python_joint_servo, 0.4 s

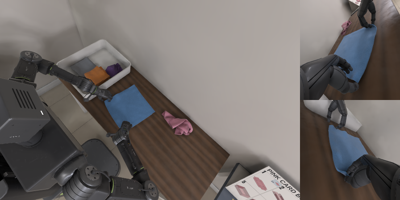R joints 31 46 -77 125 10 -60 52, 366 -66 814, 3 2 -100, 84 54 4, 2, tips 14 34 103, 18 48 105, 4 49 104, -11 45 102, -23 46 92. L joints 47 65 -86 121 35 -35 28, 403 175 826, 4 1 -100, -70 71 -2, 34, tips 12 -16 104, 18 -63 105, 4 -63 106, -11 -63 102, -23 -64 92. Torso joints 760. Base. Camera 188 -304 1828, 40 24 -89, 70 -70 13
right.servo_j([0.544, 0.796, -1.346, 2.187, 0.173, -1.056, 0.912])
right.gripper.move(0.002)
right.move_thumb(0.014, 0.034, 0.103)
right.move_index(0.018, 0.048, 0.105)
right.move_middle(0.004, 0.049, 0.104)
right.move_ring(-0.011, 0.045, 0.102)
right.move_little(-0.023, 0.046, 0.092)
left.servo_j([0.821, 1.132, -1.501, 2.108, 0.609, -0.616, 0.494])
left.gripper.move(0.034)
left.move_thumb(0.012, -0.016, 0.104)
left.move_index(0.018, -0.063, 0.105)
left.move_middle(0.004, -0.063, 0.106)
left.move_ring(-0.011, -0.063, 0.102)
left.move_little(-0.023, -0.064, 0.092)
torso.move(0.760)
base.move(0.000, 0.000, 0.000)

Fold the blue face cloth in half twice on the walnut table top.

right.servo_j([0.544, 0.794, -1.347, 2.183, 0.174, -1.055, 0.911])
right.gripper.move(0.000)
right.move_thumb(0.014, 0.044, 0.099)
right.move_index(0.017, 0.042, 0.103)
right.move_middle(0.004, 0.047, 0.103)
right.move_little(-0.023, 0.047, 0.092)
left.servo_j([1.007, 1.117, -1.661, 2.012, 1.041, -0.490, -0.033])
left.gripper.move(0.028)
left.move_thumb(0.012, -0.018, 0.104)
left.move_index(0.018, -0.060, 0.105)
left.move_middle(0.004, -0.060, 0.106)
left.move_ring(-0.011, -0.062, 0.102)
left.move_little(-0.023, -0.063, 0.092)
